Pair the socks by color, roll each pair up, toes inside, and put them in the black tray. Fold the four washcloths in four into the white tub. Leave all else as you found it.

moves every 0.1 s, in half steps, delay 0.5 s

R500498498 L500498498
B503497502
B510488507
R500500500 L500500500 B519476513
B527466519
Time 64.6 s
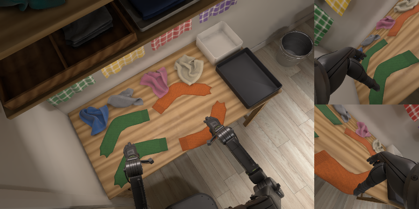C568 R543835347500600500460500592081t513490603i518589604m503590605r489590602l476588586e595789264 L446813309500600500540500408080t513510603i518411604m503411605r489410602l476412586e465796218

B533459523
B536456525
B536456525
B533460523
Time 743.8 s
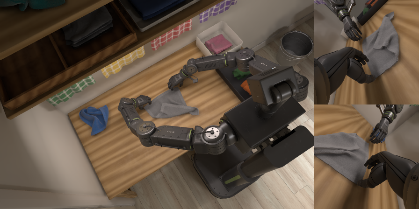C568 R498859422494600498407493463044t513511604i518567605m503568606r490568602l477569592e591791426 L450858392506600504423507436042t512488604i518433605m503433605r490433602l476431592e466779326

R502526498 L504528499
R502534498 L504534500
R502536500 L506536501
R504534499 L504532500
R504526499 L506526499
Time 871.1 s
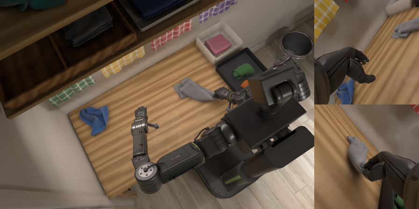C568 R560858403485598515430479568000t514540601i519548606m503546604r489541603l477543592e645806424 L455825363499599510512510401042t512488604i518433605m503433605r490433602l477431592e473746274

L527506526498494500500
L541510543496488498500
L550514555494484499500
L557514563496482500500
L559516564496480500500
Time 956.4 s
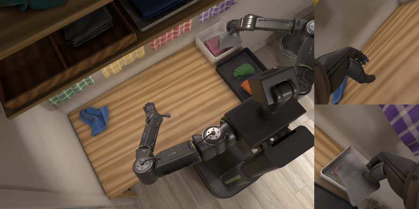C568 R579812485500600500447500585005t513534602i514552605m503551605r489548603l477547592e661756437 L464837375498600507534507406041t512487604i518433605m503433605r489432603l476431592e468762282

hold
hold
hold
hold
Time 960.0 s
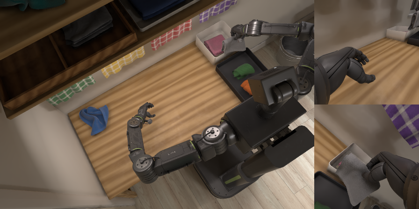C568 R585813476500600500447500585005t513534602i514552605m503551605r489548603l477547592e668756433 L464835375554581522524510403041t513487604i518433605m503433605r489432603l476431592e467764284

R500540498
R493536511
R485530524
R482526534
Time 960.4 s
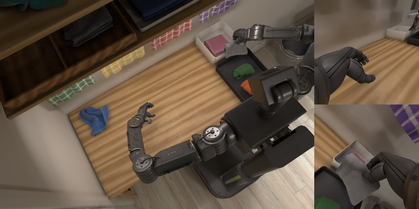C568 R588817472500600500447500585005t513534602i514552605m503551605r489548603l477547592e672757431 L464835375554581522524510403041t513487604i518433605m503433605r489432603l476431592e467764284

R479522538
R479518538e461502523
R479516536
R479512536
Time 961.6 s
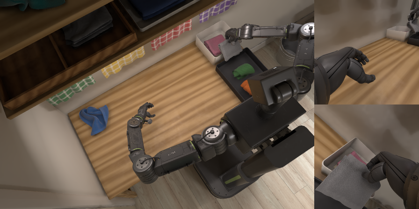C568 R579831486500600500447501585005t513534602i514552605m503551605r489548603l477547592e659762438 L464835375554581522524510403041t513487604i518433605m503433605r489432603l476431592e468764284

R482518534
R482520532506500503500
R482524532e461512507
R482524532504500502500e459512507
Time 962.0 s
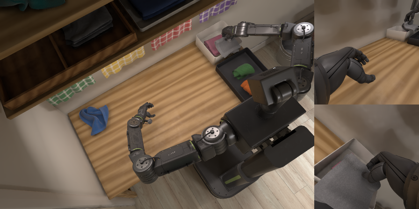C568 R575834492500600500448500585005t513534602i514552605m503551605r489548603l477547592e652763440 L464835375554581522524510403041t513487604i518433605m503433605r489432603l476431592e468764284

R482526530504500502500
R484528528506500503500l500499500
R485530526
R487532527
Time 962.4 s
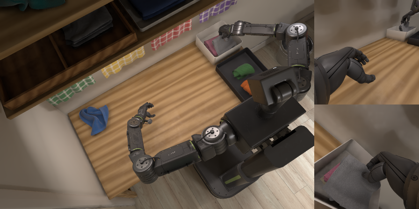C568 R572838498498600502447497585005t513534602i514552605m503551605r489548603l477547592e646766442 L464835375554581522524510403041t513487604i518433605m503433605r489432603l476431592e468764284

R487534525
R487534523i503480492
R490534519
R492530517m501490496r501497499
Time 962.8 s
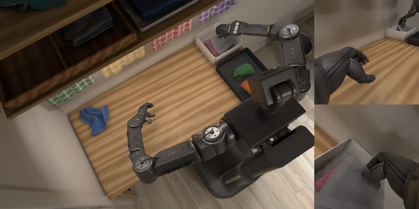C568 R568843504497600504447495585005t513534602i514552605m503552605r489548603l476547592e639769443 L464835375554581522524510403041t513487604i518433605m503433605r489432603l476431592e468764284

R495526511
R497520508
R498512504r500496499
R500504502502502500500
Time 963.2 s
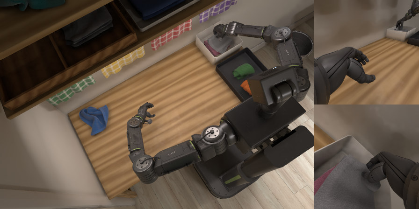C568 R565849508497600505447494585005t514534602i516552606m503552605r489548603l477546592e632773443 L464835375554581522524510403041t513487604i518433605m503433605r489432603l476431592e468764284

hold
R502498498
hold
hold
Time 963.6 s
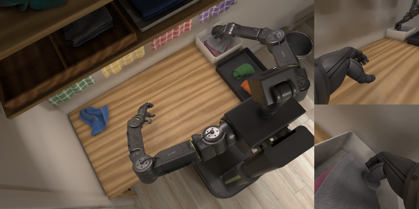C568 R564853511497600505447494585005t515534602i518552606m503551605r490548603l477546592e627777442 L464835375554581522524510403041t513487604i518433605m503433605r489432603l476431592e468764283

hold
hold
hold
R500500502496500500500
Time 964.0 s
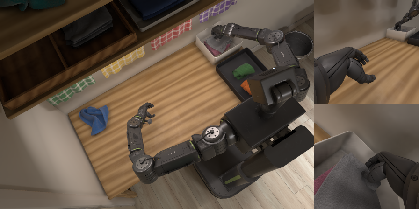C568 R564854511497600506448494585005t515534602i518552606m503551605r489547603l477546592e626778442 L464835375554581522524510403041t513487604i518433605m503433605r489432603l476431592e468764284

R497500506492500497500
R497500508489500495500
R497498508489500493500
R498500504t500520491i498484494m501492497r500499499l500501500
R498500502496500498500t498504499i499493498m500498499r500503499l500505500
Rt498493502i500501500m500502500r501507499l500507500
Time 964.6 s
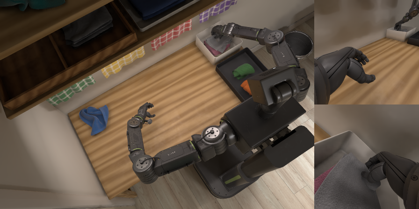C568 R564854511497600505448494585005t515534602i518552606m503551605r489547603l477546592e625778442 L464835375554581522524510403041t513487604i518433605m503433605r489432603l476431592e468764284

R502502500498500500500t498492502i501500500r501505499l500506500
R502502500t498487501i500505499m500506499r501508499l501508500
R500502500t498493500i500501499m500502499r500502500l500503500
R502502500t498489500i500505500m500505500r500505500l500507500
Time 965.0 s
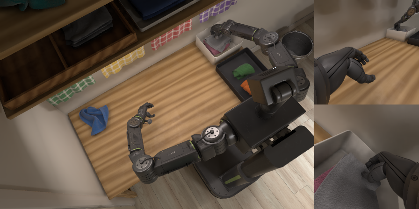C568 R563854513501600499448501585005t515534603i517552606m504551605r489548603l477547592e620779441 L464835375554581522524510403041t513487604i518433605m503433605r489432603l476431592e468764284

R502502500t498493500i500502500m500502500r500502500l500503500
R502502500498500500500t499489499i500506500m500506500r500507500l500507500
Rt499491499i500505500r500505500
hold
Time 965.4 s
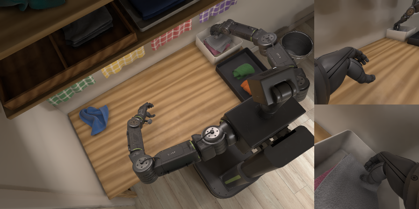C568 R563854513501600498448503585016t513525605i518554606m503554605r490554602l477555592e617780441 L464835375554581522524510403041t513487604i518433605m503433605r489432603l476431592e468764283

Rt500496500
hold
R502496496t501500501
R502486496502500500500t501501501
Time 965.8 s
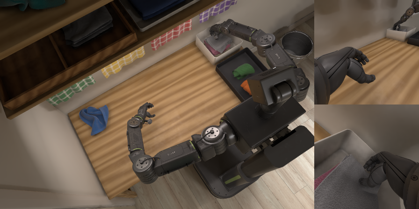C568 R562855514501600497448503585033t512515604i518560605m503560605r490561602l477562592e616781440 L464835375554581522524510403041t513487604i518433605m503433605r489432603l476431592e468764283

R502474496504500500500t501502501
R505460493506500503500t501503500e534460516
R506448487506500503500t501503500e544452518
R510442481505500505500t500503500e554448517
R511442477505500505500t500502500
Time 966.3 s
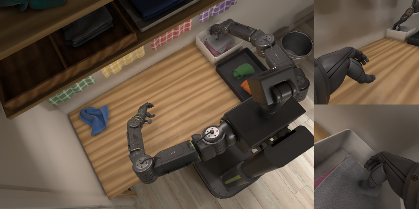C568 R562855514502600497448504585039t512511604i518563605m503562605r490563602l477564592e615781440 L464835375554581522524510403041t513487604i518433605m503433605r489432603l476431592e468764283

R512444471505500505500
R512446469505500505500
R512450467
R514456469504500502500
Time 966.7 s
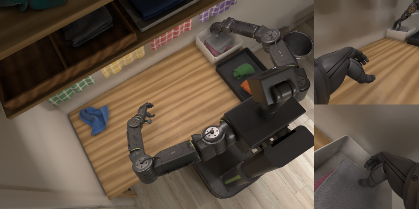C568 R562848513501600500448500585036t513514604i518563605m503562605r490563602l477564592e621775442 L464835375554581522524510403041t513487604i518433605m503433605r489432603l476431592e468764284

R511466473504500502500
R509476475
R507482475
R506482468
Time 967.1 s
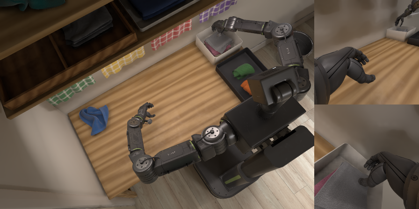C568 R564840509498600503448496585034t513515604i518563605m503562605r490563602l477564592e631767444 L464835375554581522524510403041t513487604i518433605m503433605r489432603l476431592e468764284

R507478459
R506474448e531480494
R507474444
R507474446
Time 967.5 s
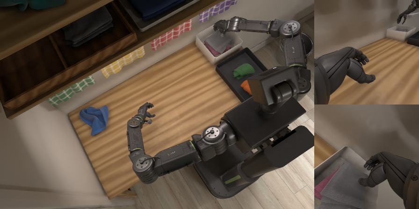C568 R566833504497600506448493585034t513515604i518563605m503562605r490563602l477564592e639763444 L464835375554581522524510403041t513487604i518433605m503433605r489432603l476431592e468764284

R505480456
R506484468
R502490480
hold
